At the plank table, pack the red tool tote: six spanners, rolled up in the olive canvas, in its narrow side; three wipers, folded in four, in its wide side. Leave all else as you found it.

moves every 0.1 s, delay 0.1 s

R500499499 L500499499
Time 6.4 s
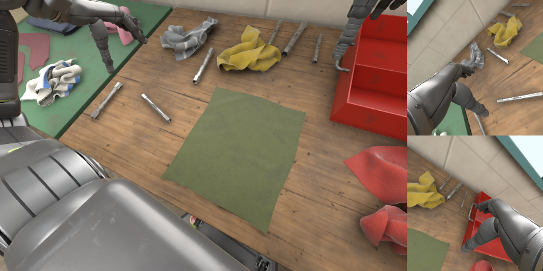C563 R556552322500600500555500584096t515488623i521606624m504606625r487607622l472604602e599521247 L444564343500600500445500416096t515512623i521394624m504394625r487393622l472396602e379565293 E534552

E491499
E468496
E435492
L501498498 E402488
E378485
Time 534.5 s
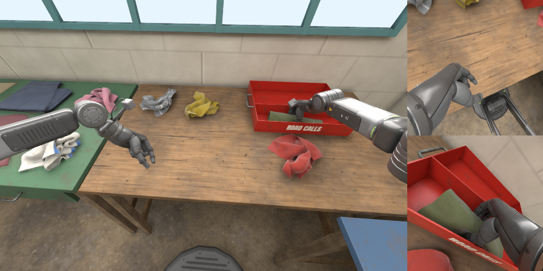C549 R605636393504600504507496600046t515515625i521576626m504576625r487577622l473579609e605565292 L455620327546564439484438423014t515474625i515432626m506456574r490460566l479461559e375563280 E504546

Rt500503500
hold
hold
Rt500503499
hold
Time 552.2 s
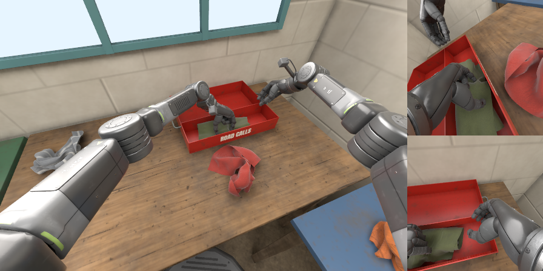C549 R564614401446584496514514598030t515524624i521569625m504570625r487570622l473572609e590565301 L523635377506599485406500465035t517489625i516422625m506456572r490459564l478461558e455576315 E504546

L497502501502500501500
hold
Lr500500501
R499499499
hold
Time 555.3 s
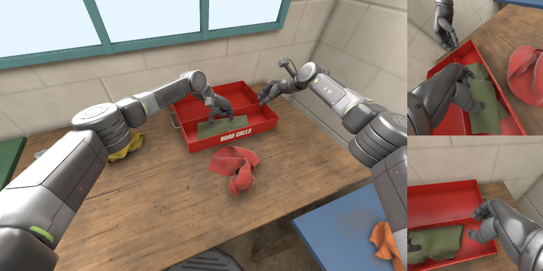C549 R564614401446584496514514598030t515524624i521569625m504570625r487570622l473572609e591565300 L519624377503600492406500465047t515496625i515411625m506456574r490459566l479461560e443570316 E504546

hold
L497499497i500501500
L495499497501500501500t501494500i501507500m500500499r500500499l500500499
L491499497502500501500t500499500i500502500m501500500r500501500l500501500
L490498496503500501500t500497500i500504500m500500501
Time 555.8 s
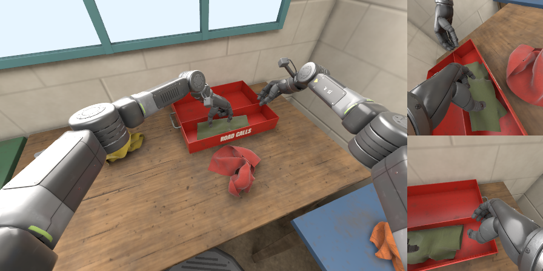C549 R564614401446584496514514598030t515524624i521569625m504570625r487570622l473572609e591565300 L518624377502600493406500465042t515493625i515415626m506456574r490459566l479461559e442570316 E504546

L489499495503500502500t500497500m500500501
L489499495t500497500i500505500
L489499496502500501500t500497500i500504500l500499500
L489499496503500501500t500497500i500505500
L489499495503500502500t500497500i500504500
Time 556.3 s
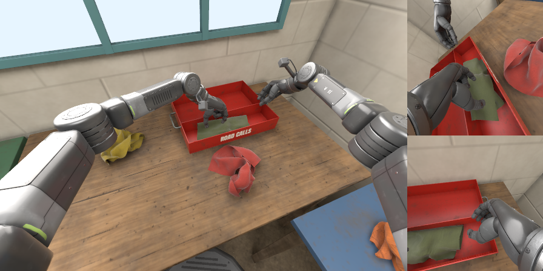C549 R564614401446584496514514598030t515524624i521569625m504570625r487570622l473572609e591565300 L512624375500600497406499465037t515490625i515420626m506456575r490460566l479461560e435570316 E504546

L489499495502500502500t500495500i500505500
L490498496502500502500i500504500
L489499496503500501500t500494500i500505500
L490498496503500501500i500504500
L489499496502500502500t500494500i500506500
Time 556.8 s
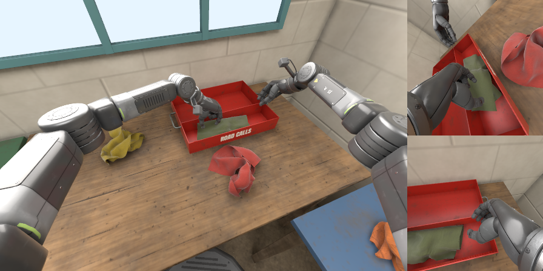C549 R564614401446584496514514598030t515524624i521569625m504570625r487570622l473572609e591565300 L507624374497600502406498465027t515483625i515427626m506456575r490460566l478461560e428569315 E504546

L490498496502500502500t500495500
L489499496503500501500t500495500i500506500
L489499495503500501500t500495500
L489500495503500502500t500495500i500505500e490496498
L490502496t500494500e492496498
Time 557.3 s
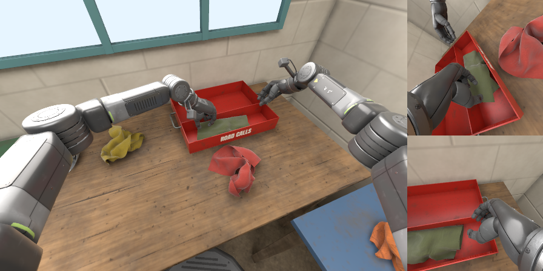C549 R564614401446584496514514598030t515524624i521569625m504570625r487570622l473572609e591565300 L502624372494600507406497465015t515476625i515434626m506456575r490460566l478461560e421568313 E504546

L491504497502500501500t500494500i500504500
L492508496503501502500t500496499
L493510497503501502500t501492498i501509498m500500498r500499499l501500499
L493511497503500502500t500498500i500503500m500500499r500499500l501500500
L493511497503500502500t500498500i500504499
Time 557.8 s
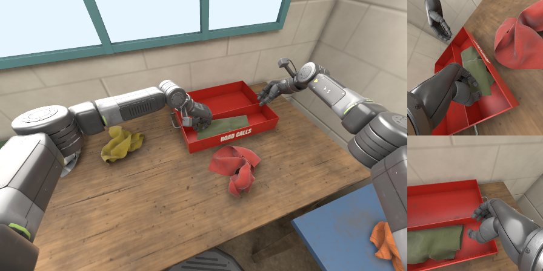C549 R564615401446584496514514598030t515524624i521569625m504570625r487570622l473572609e591565300 L497627371491599512406496466002t516467624i516442625m506456574r490460566l479461559e417568312 E504546

L493511497503500502500t501490497i502510496m500500498r500500498l500500498
L494511498503500501500t500497500i500500501m500500501r500501500l500501500
L496511499502500501500t500495499i501504499m499500500r500500499l500500499
L498510499501500501500t499504502i499494502m500500502r500500501l500500501
L499510499501500501500t499502501m500500501
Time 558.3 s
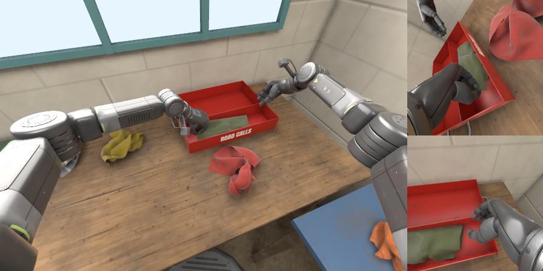C549 R564614401446584496514514598030t515524624i521569625m504570625r487570622l473572609e591565300 L495634371488598516406495465000t516461623i517447624m506457574r490460565l479461559e415571311 E504546

L499510499501500500500r500500501
L499509499501500500500
L499508499
L500507498
L500505498
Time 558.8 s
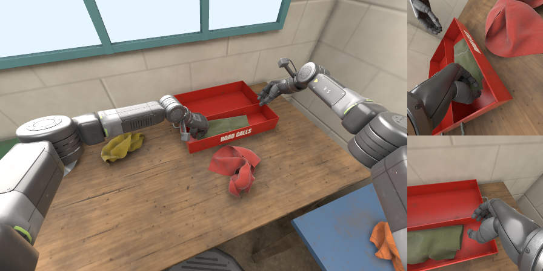C549 R564614401446584496514514598030t515524624i521569625m504570625r487570622l473572609e591565300 L494639371488598517406495465000t515464624i516442625m506456575r490460566l479461559e416573310 E504546

L500503499
L499503499
hold
hold
L500502496498500500500
L501502494496500499500
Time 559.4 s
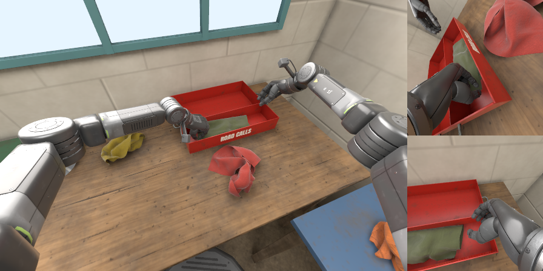C549 R564614401446584496514514598030t515524624i521569625m504570625r487570622l473572609e591565301 L495640371488598518406495465000t515464624i516443625m506456575r490460566l479461559e416574311 E504546

L501502493494500498500i499498501
L501502492494500498500
L501501492494500498500
L501502492494500498500
L502502493493499498500i499497500
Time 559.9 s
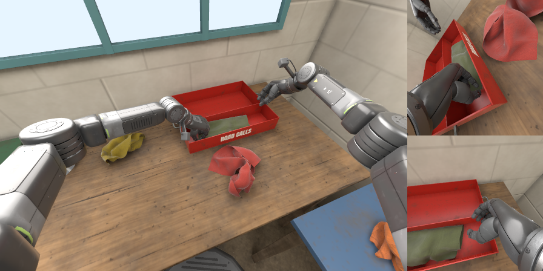C549 R564615401446584496514514598030t515524624i521569625m504570625r487570622l473572609e591565301 L496640368492599510406495466000t515464624i516443626m506456575r490460566l479461559e416575310 E504546

L502502492493499498500
L502502492493500498500
L502501493493500498500e504500501
L502501493493500498500i499498501
L501501493493500498500
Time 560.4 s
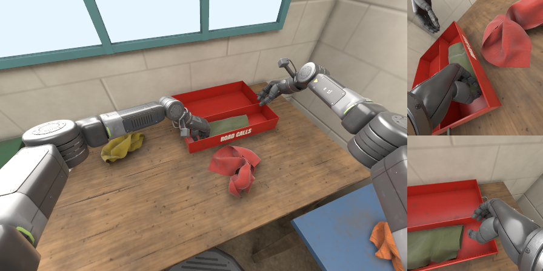C549 R564615401446584496514514598030t515524624i521569625m504570625r487570622l473572609e591565301 L497640365496600498406495465000t515464624i516442625m506456575r490460566l479461559e417576310 E504546

L501502495
L500502496
hold
hold
L499502498
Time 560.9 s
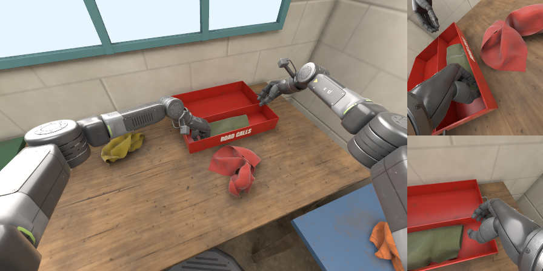C549 R564615401446584496514514598030t515524624i521569625m504570625r487570622l473572609e591565301 L498640363498600492406495465000t515464624i516442626m506456575r490460566l479461559e418576310 E504546

L499500498
L499498498
L498494498
L498489499
L498485499i500501500
L499485499
L497483501499500499500t500502500i500500499
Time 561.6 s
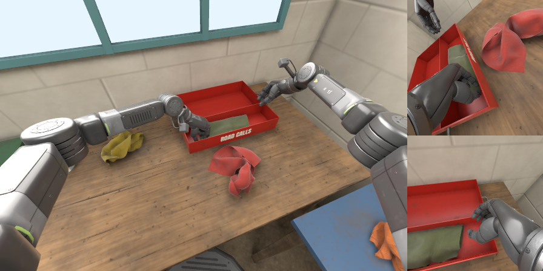C549 R564615401446584496514514598030t515524624i521569625m504570625r487570622l473572609e591565300 L497637363497600492406495466001t515464624i516441626m506456575r490460566l479461559e417575310 E504546

L494479502499500498500
L491476503t500504500i500496500
L489475503500500498500
L489474505499500497500t500504500i499495500
L487475505499500496500t500503500e492491499
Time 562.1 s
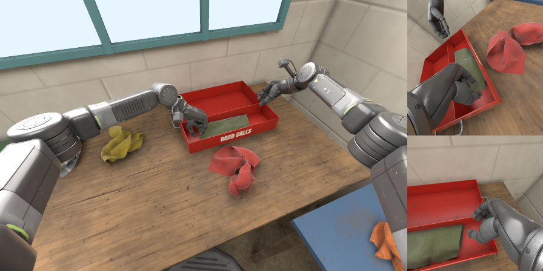C549 R564615401446584496514514598030t515524624i521569625m504570625r487570622l473572609e591565300 L494626365500600491406497465005t515468624i516439626m506456575r490460566l479461559e414571310 E504546

L483478506499500495500t500504500i499496500e489493497
L477482506499500494500i500497500e487498494
L472485508499500492500t500504500i500496500e486502492
L470487508499500491500
L473489507499500493500t501503500i500497500
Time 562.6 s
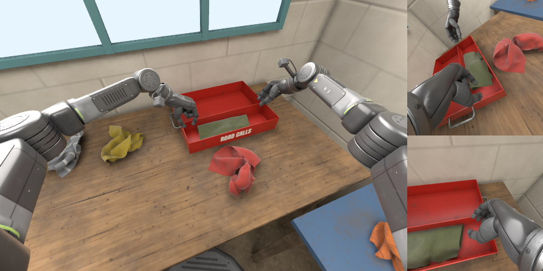C549 R564615401446584496514514598030t515524624i521569625m504570625r487570622l473572609e591565300 L484616368510599489406506465012t515472624i515434625m506456575r490460566l479461559e407569308 E504546

L479492505500500495500
L487494503500500496500t500501500
Lt500501500
L499498500
hold
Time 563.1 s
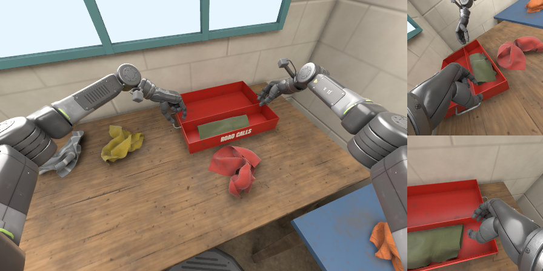C549 R564615401446584496514514598030t515524624i521569625m504570625r487570622l473572609e591565300 L476612371519597489407514465016t515475624i515431625m506456575r490460566l479461559e403570305 E504546

hold
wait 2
L501499499
L502499499
hold
hold
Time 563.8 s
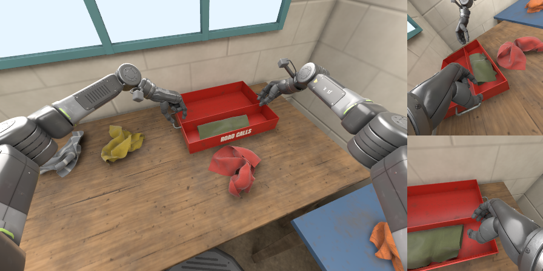C549 R564615401446584496514514598030t515524624i521569625m504570625r487570622l473572609e591565300 L476613372519597489407514465017t515476624i515431625m506456575r490460566l479461559e403570305 E504546

hold
B500500503
B500502513
B500504526
B499506540
B499508551
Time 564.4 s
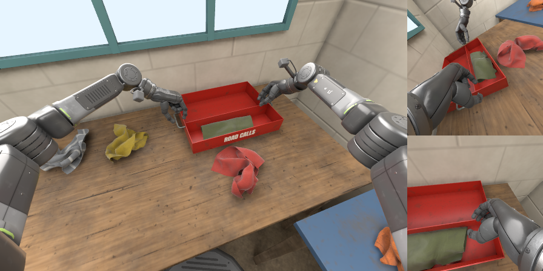C549 R564615401446584496514514598030t515524624i521569625m504570625r487570622l473572609e590565301 L476612371519598489407514465017t515476624i515431625m506456575r490460566l479461559e402570305 E504546

B499509561
B499510569
B499510572
B499511573
B498511572
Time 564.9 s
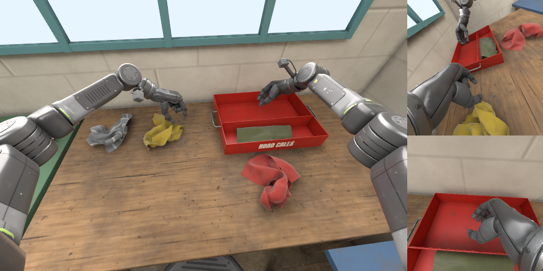C549 R564615401446584496514514598030t515524624i521569625m504570625r487570622l473572609e591565300 L476613371519598489407514465017t515476624i515431625m506456575r490460566l479461559e403570305 E504546

B498510568
B499509562
B499507551
B499506541
B500504528
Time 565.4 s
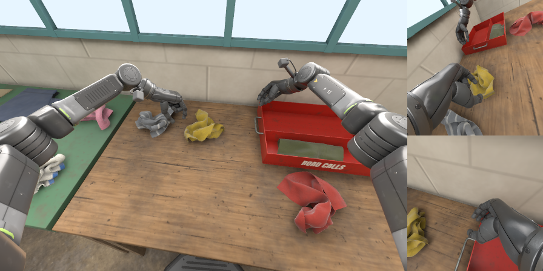C549 R565615401446584496514514598030t515524624i521569625m504570625r487570622l473572609e591565300 L476613371519597489407514465017t515476624i515431625m506456575r490460566l479461559e404570305 E504546

B500502514
hold
hold
L501498498
hold
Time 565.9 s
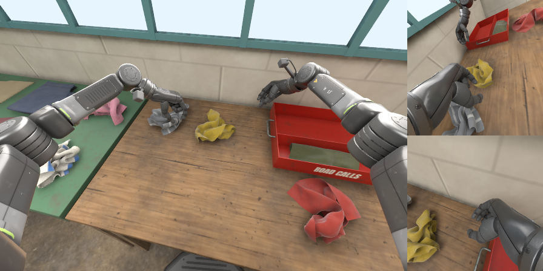C549 R564615401446584496514514598030t515524624i521569625m504570625r487570622l473572609e591565300 L476613371519597489407514465017t515476624i515431625m506456575r490460566l479461559e403570305 E504546

hold
hold
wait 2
Rt500498501i500502501m500499500
Rt500490502i499512502m501490494r500494497l500498500
Rt500479501i497524501m501478477r501481484l503484494
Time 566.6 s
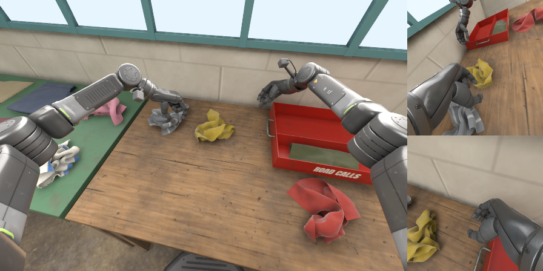C549 R564615401446584496514514598031t515524625i521570626m504569625r487570622l473572609e591565300 L476612371519598489407514465017t515476624i515431625m506456575r490460566l479461559e403570305 E504546

Rt500474500i495527499m502478462r502471464l507468477
Rt500475497i495523496m501488462r502479456l506470459
Rt500483497i498513497m501495474r502491466l502486460
Ri499505498m501499489r501499481l500499478
Rm500499495r500500493l500502491
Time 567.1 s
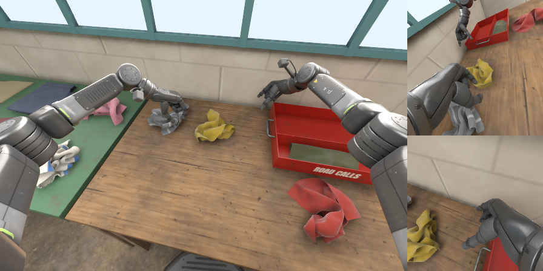C549 R564615401446584496514514598067t515491624i516602625m506545579r490540574l479537569e591565300 L476612371519597489407514465017t515476624i515431625m506456575r490460566l479461559e403570305 E504546

Rt500502501i499498501r500501496l500500496
R499498497t501500500i499500500l500500498 L501499498501499499500
R498498496501501499500t500502501i500498501r500500499l500500499 L502500497501497499500
R497497494501502498500t500501500i500499500 L503501495502494497500
R495496491502503497500i500497501 L505503492504492496500
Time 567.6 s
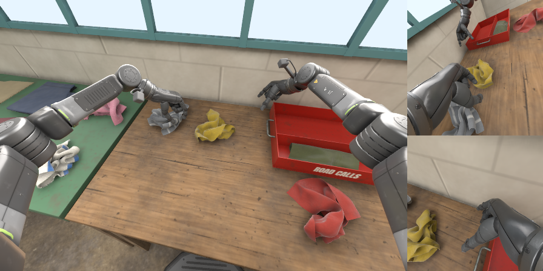C549 R564615400446584496515514598070t515489624i515604624m506544575r490540566l478539560e592565300 L476613371520597490408515464017t515476624i515431625m506456575r490460566l479461559e402570304 E504546

R493496487502504496500t500504501i500496501 L506504490506489495500
R491497485503505495500t500503501i500501500 L508505489506486493500
R490496484503505495500t500503501i500501500 L509506488507485492500
R490496484503505495500t500508502i500497501m500500499r500500499l501500499 L509506488507485492500
R490496485503505495500t500502500i500500499m501500500r500501500l501500500 L509506489507485493500
